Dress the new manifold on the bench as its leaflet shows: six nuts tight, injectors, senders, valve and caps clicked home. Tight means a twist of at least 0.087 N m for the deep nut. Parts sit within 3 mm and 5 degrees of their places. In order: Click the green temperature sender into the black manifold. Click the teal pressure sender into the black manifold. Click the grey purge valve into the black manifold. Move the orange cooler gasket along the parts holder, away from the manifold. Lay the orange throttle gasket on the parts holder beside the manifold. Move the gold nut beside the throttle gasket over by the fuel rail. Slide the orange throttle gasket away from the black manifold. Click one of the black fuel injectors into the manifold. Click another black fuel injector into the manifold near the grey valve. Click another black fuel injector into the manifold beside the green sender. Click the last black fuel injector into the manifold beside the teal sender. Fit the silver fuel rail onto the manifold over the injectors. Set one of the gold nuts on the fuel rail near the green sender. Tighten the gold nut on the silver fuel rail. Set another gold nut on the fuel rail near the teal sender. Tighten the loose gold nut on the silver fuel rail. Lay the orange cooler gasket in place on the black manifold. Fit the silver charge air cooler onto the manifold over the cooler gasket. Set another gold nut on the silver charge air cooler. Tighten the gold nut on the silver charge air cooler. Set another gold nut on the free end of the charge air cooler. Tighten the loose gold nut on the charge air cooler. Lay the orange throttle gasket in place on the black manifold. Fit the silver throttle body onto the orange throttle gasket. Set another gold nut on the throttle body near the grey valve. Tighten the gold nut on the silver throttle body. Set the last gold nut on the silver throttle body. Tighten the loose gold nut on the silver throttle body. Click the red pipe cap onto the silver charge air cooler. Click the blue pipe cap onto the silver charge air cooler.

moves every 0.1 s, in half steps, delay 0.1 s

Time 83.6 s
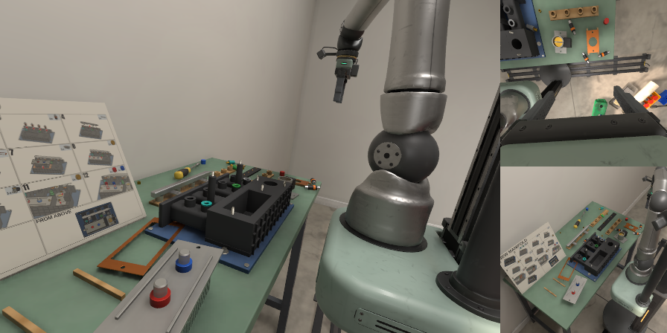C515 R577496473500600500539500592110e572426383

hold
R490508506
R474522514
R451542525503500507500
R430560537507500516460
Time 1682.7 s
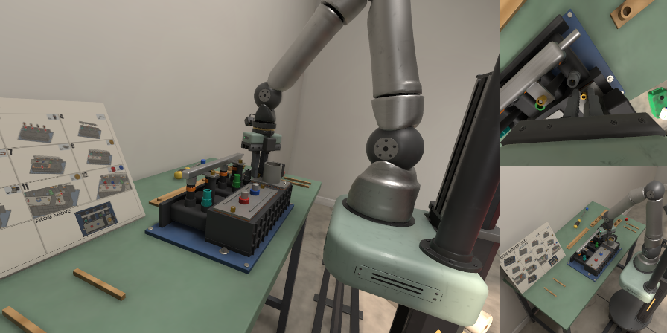C515 R512557426500600500580500560015e566428408

R499500498500402500500
R499500498500398500500
R500500498500398500500e508502516
R500500498500406500485
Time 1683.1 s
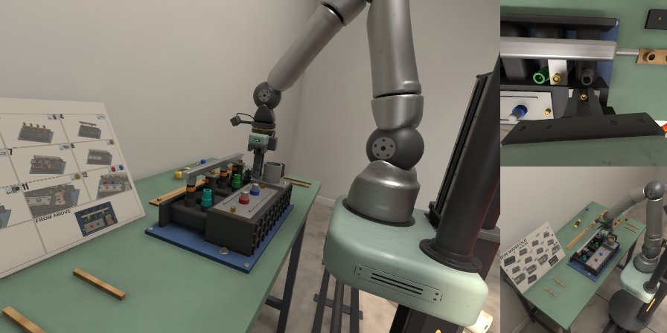C515 R512557426500600500518500598015e566428410

R500500498500442500500
R500500500500480500500
hold
R500500500500508500500
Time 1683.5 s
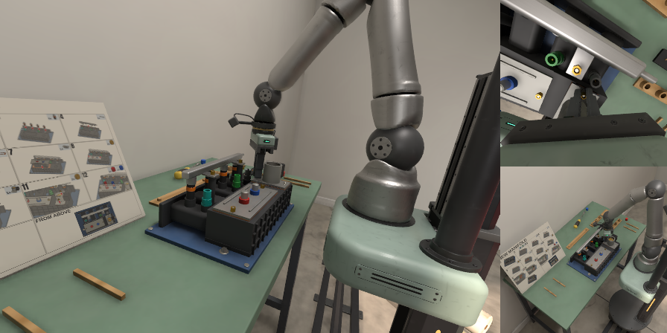C515 R512557426500600500483500598009e568429412

R500500502500544500500
R500500502500580500500
R500500502500598500500
R500500502500600500500
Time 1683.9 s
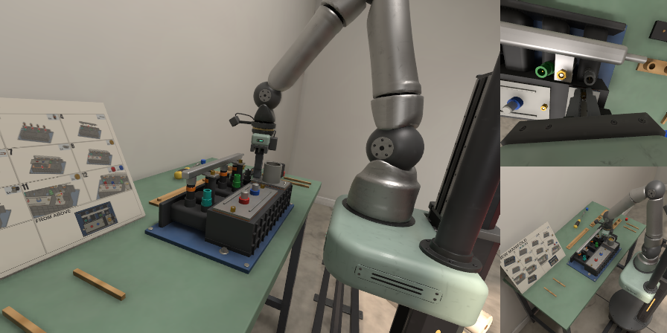C515 R512557426500600500523500597009e567429411

R501500502500602500500
R501500502500594500510
R500500502500558500506
R500500502500520500500
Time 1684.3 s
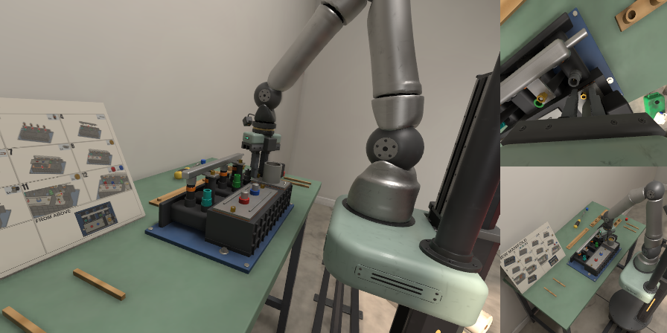C515 R512557426500600500581500559018e566428408

hold
hold
hold
R500500498500458500500
R499498496500414500500
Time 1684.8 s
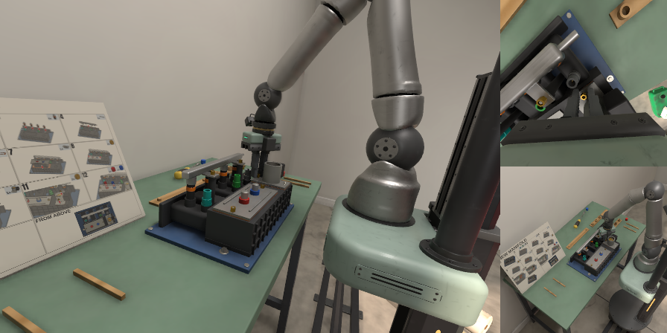C515 R512557427500600500581500559015e566428408

R499498498500400500500
R499498498500400500500
R500500498500398500500e509502514
R500500498500406500485
